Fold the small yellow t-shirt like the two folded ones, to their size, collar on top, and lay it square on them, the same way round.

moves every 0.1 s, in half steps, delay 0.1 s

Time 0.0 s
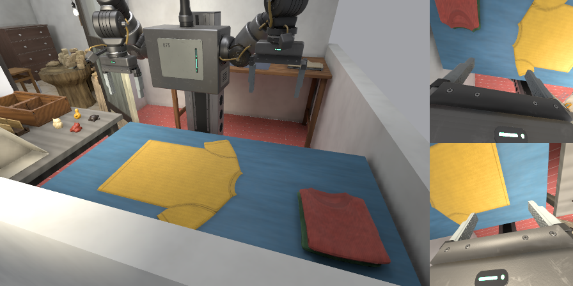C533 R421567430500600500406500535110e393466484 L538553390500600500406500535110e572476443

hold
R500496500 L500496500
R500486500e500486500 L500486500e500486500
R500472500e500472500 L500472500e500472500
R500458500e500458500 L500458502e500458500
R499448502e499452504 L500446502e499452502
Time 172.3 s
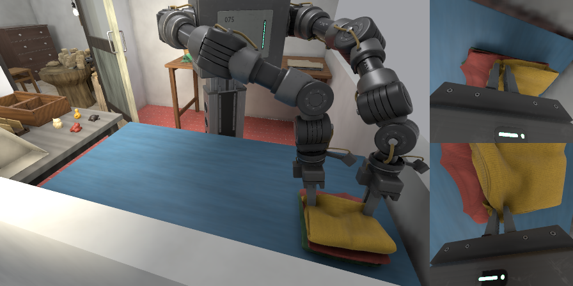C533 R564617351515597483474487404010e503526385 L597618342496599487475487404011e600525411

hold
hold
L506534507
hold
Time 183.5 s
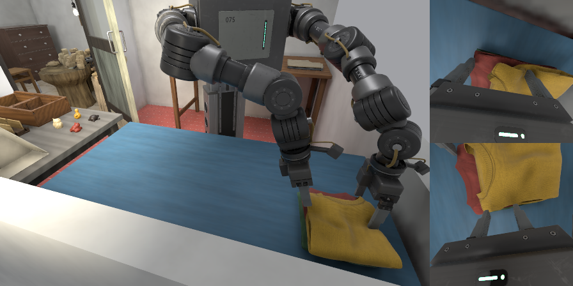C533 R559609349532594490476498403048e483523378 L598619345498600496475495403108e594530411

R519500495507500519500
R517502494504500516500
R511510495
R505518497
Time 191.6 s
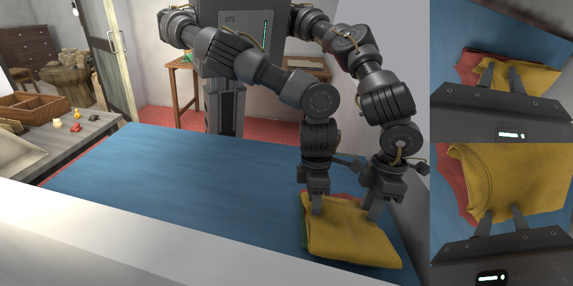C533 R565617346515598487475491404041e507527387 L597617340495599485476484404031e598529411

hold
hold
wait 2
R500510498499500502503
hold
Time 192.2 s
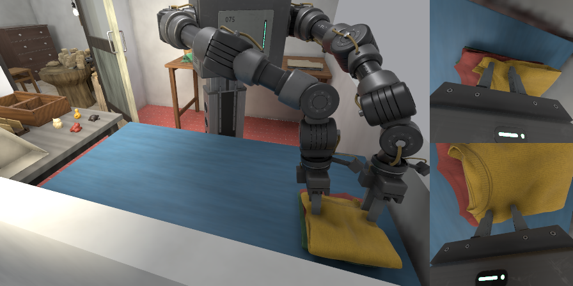C533 R565617347515598487475491404039e506527387 L597617340495599485476484404031e598529411

hold
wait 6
R500510502502500501504 L502510501504502499505
R501510504504500501508 L503510503506502499509
R501510506 L501510504506500499500
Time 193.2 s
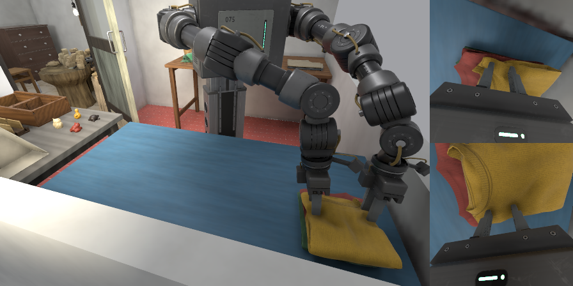C533 R565617347515598487475491404042e507527387 L597617340495599485476484404032e597529411

R502510508504500499504 L501508506506500499504
R502510508504500499500 L502508508506500499500
R502510508504500499505 L501508506506500499505
R502508508 L501508506506500499500
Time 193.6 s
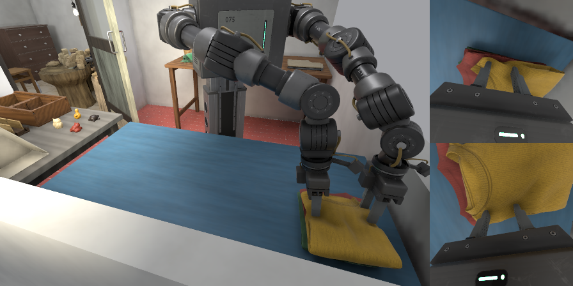C533 R565617347515598489475493403052e507527387 L597618340496599489475488404043e594531411

R502508510502498500505 L501508506504500499504
L502506508504500499500
R504506507502500501503 L504506507504500499504
R504506507 L501506506
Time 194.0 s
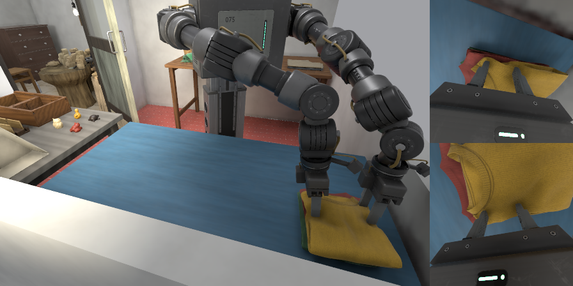C533 R565618348516598490475494403060e506527387 L597618341496600491475491404051e592532411

L501504504
L501504504502500500500
hold
hold
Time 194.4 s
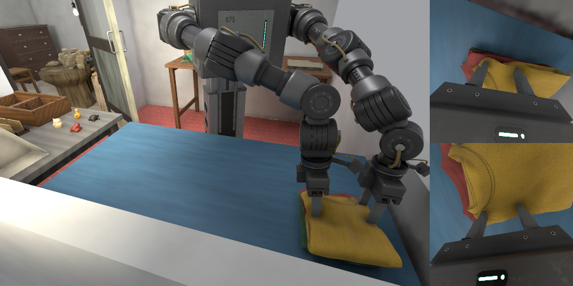C533 R565618349515598491475495403063e507527388 L598618342497600493475492403055e592532411

hold
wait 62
R501498504500500500500 L502498501500498500500
R501492504498500500496 L500492502498498500497
R502484500496500501500 L500484500496500501500
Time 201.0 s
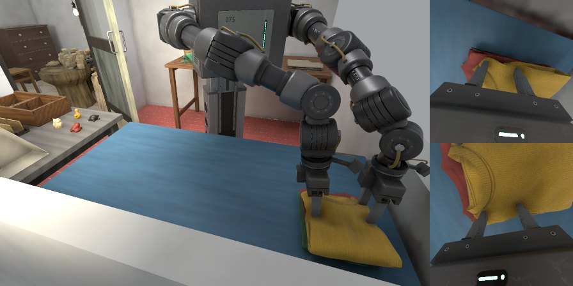C533 R565618349515598491475495403063e507527387 L598618342497600493475492403055e592532411

R501480498494500501490 L499480496494500501492
R499480494490500502490 L498480492492500502500
R496488493490500502490 L497486488492500502495
R496496491490500502500 L497496486492500502500
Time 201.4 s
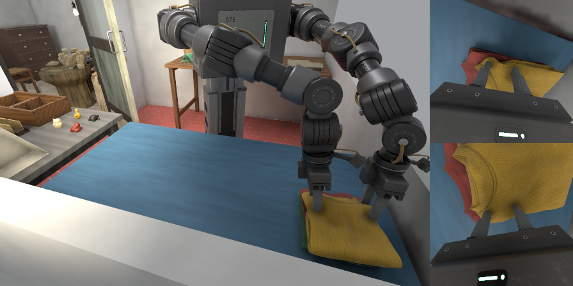C533 R565614349514598487475491404049e506525386 L598615342496599489476489404045e596527411

R498504490490500502496 L497504486492500502500
R498512492 L498512492
R500516498496500501500 L499514496
R500516500 L500516498
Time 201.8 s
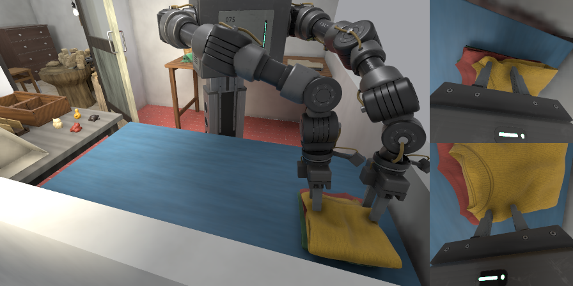C533 R565615347513597481475485404039e505524386 L597615339495599485476484404040e598527411

R500514500 L498514499
R500512500 L498512500
R500510500 L500510500
R500510502 L501510504
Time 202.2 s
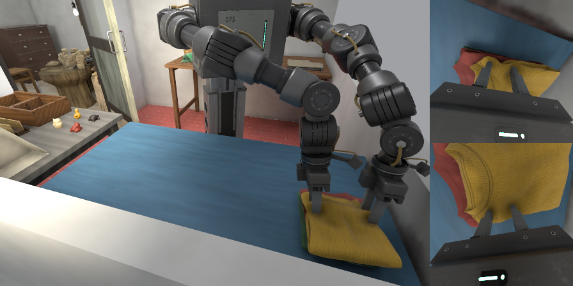C533 R565617347513597480475484404039e506526387 L597617339495599485476484404040e597529411

R501510506 L501508506
R502510510498500500500 L504508509498500500500
R505510513 L505508511
R506510515 L506508515
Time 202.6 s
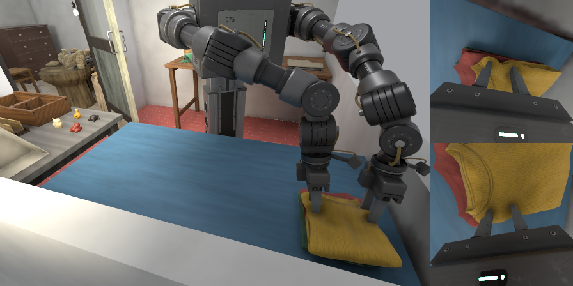C533 R565617347513597480475484405039e505526387 L597617340495599484476483404040e599528411

R506510517 L506508515
R506510517498500500500 L506508515499500502500
R506510515 L507508513
R508510515 L508508515498500500500
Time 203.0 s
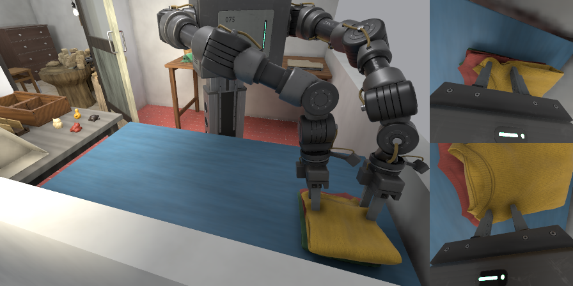C533 R565617350513597479475482405039e505526386 L598618342495598483476482405040e606525412

R508510517499498502500 L508508517
R508510517 L506508517500500500500
R506510515 L507508513
L504508509
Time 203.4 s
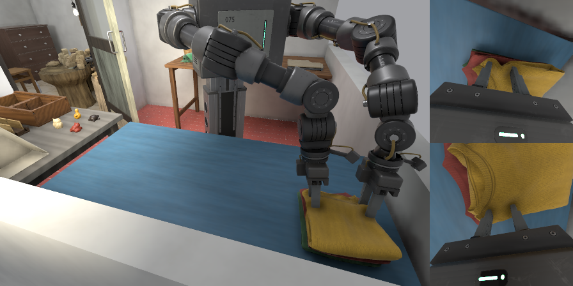C533 R566617352512597477476480405039e506526387 L599618344494598481476480405040e611523414

hold
L503508505
hold
hold
hold
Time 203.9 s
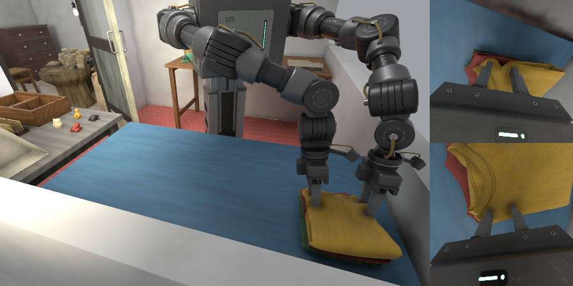C533 R567617353512597477476480405039e506526387 L599618345494598481476480405040e613523414

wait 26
R504510507500500500503 L503508505500500500500
R504510509498500500504 L504508509498500500503
R503510512 L507508511498500500500
R503510512496500501503e504496501 L507508511498500500504
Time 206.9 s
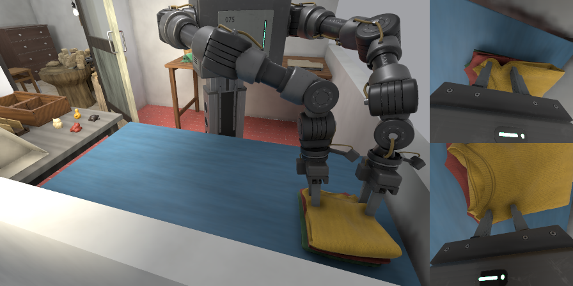C533 R567617353512596476476480405042e506526387 L599618345494598480476479405040e614523414

R503510512e504498501 L505508511498500500500
R503510512497500503500 L505508511496500501500
R505510513 L505510513
R505510513497500503504 L505510513498500500504
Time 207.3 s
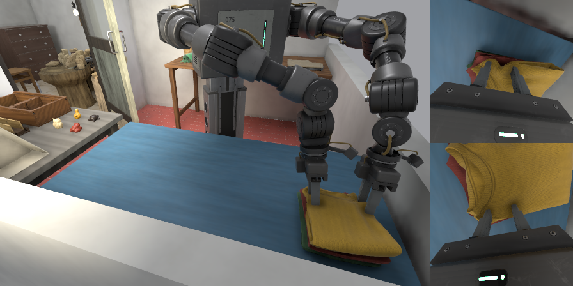C533 R567617354512596474475477406043e506525387 L599617347493597478476477406043e618522416

R505512513 L505510513498500500500
R503512512498498500500 L505510511
hold
L503512505
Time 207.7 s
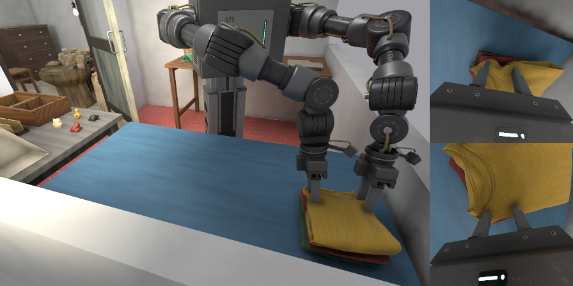C533 R567617355511595472476475406046e507525387 L600617348493597475476474406046e622521417

hold
hold
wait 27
R502504501 L502504501
R502496500 L502494500
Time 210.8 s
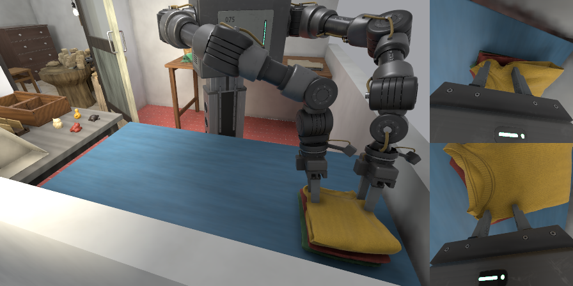C533 R567617356511595472476475406046e506525387 L600617348493597476476475406047e622521417

R502486500 L502486500
R500476502 L500476500
R500466502 L499466502
R496460501 L498460500
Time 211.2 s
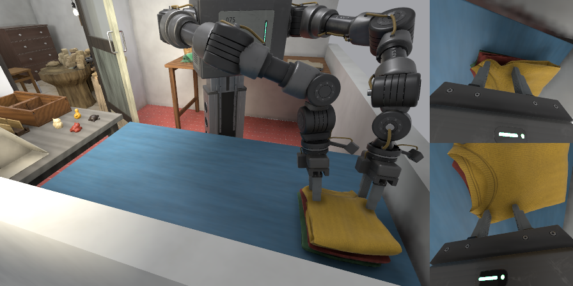C533 R568614356511595472476475406047e506523387 L600614348493597476476475406047e623519417

R487460499 L492458500502500500500
R477462497504500501500 L481460496504500499500
R468462497506500501500 L472458496506500499500
R462460497506500501500 L468456495506500499500
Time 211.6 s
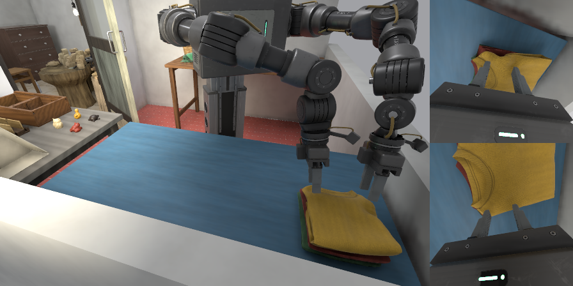C533 R565606356511596473476476406047e503518385 L598607348493597477476476406047e622514417

R458462498506500501500 L466456496506500499500
R458462498508500500500e457468484 L464458496506498499500
R456464498508500500500e455470484 L464460494508498498500
R456466498508500500503e451472485 L462462495508500498500
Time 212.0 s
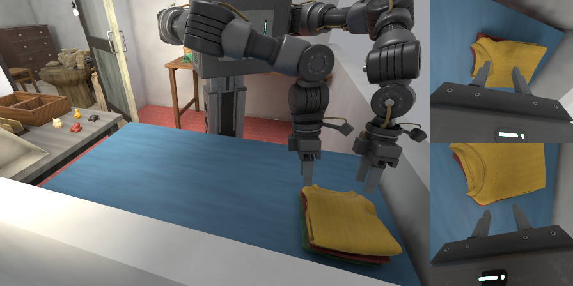C533 R557599355511597478476481405047e495512381 L592598347494598481476480405047e616508415

R454472497508500500500e454478487 L462464495508500498500
R456476496508500500500e454480489 L464470494508500498500
R458480498508500500500e456484490 L466476496
R461484499506500501500e461490491 L468480495506500501503
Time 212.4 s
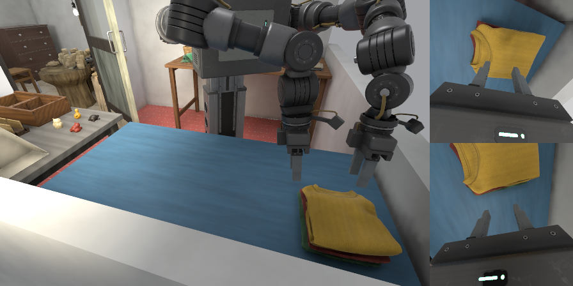C533 R549594355511598482476485404050e486507379 L584592346495599486476486404047e607505413

R465490498506500501500e463492493 L470484497506500499500
R470492497506500501500 L474488496506500499500
R481496498 L483494498
R492498500
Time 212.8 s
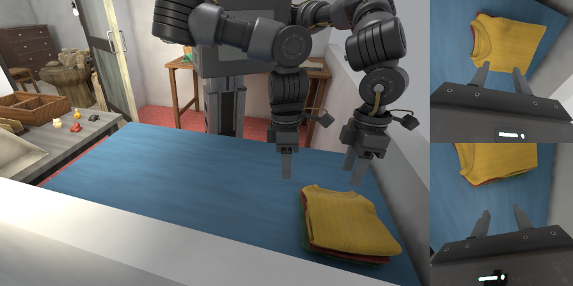C533 R542592354511598486476489403050e479506377 L579589346496599490476489404050e598504412

hold
hold
hold
L498500500
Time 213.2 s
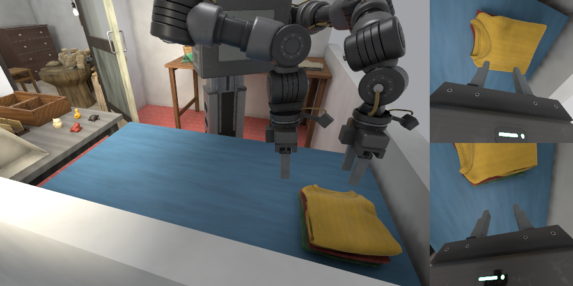C533 R542591354511599487476490403050e478505377 L579589346496599490476489403050e597504412

hold
hold
hold
hold
hold
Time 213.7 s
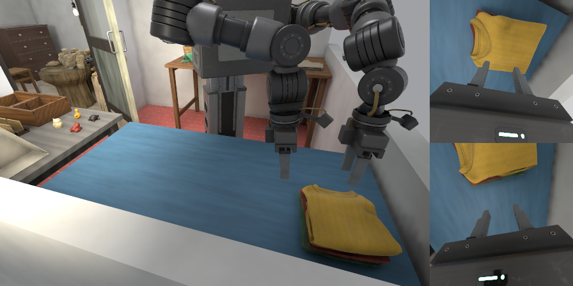C533 R542591354511599487476490403050e478505377 L579589346496599490476489403050e597504412

R493496514500498500503 L498498517500498500503
R489494530500498500506 L498494533500496500505
R482490545499496502500 L497490548
R480488554499496502509 L496488559498496500505
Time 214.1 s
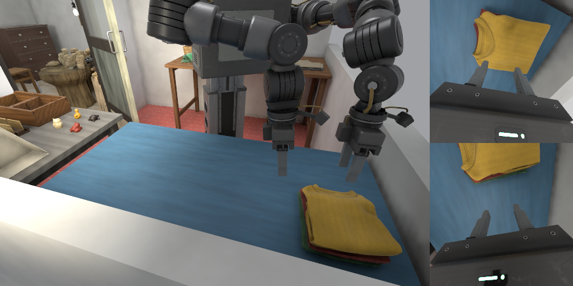C533 R541591357511599487477490403056e477505377 L578588349496599490478489403055e601502412

R478488563499496502500e486466503 L496486567498496500500
R475488566499496502505e487460505 L495486573498494500504
R472486573499494504500e491462506 L494486578500494500500
R471486577501494504505 L495486581500494498505
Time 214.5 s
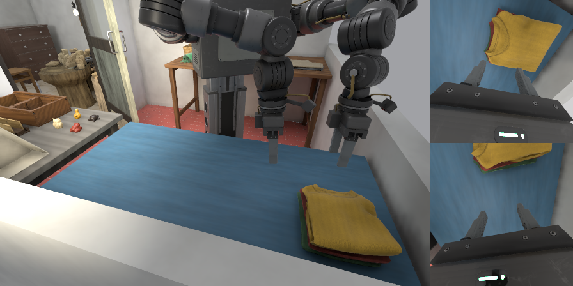C533 R537589369509598485480488403065e474500377 L578586362496599488481488403064e613498416

R471486577501494504500e495472505 L493484582500494498500
R471486577501494504504e505458511 L493486582500494500505e546492522
R473484575499494504500e509456512 L495486580500494500500
R474486572499494504504e511468510 L496488577500494500503
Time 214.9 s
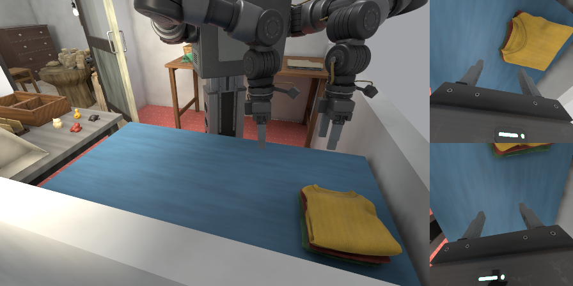C533 R531586384508599486485487402074e472494379 L576583377498599487484487402074e623495420

R477488565e510478508 L495488571500494500500
R477490559501496504500 L495490563500496500500e516478515
R479490550501496504500 L494490553500496500500e509478512
R485492541 L496492544
